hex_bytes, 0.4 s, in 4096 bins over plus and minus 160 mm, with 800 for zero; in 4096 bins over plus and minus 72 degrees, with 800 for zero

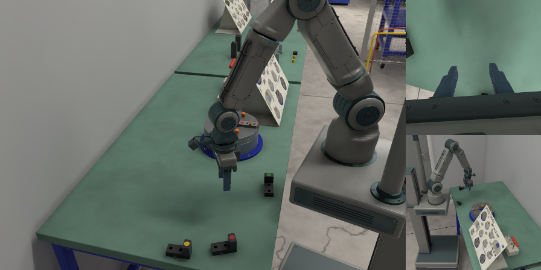R 38 730 858, 0 100 0, -18 0 98, 52. Base. Camera 1679, -2 55 84, 100 4 0

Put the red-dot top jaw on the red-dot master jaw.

9193A08D27FB7FB81187E800800800
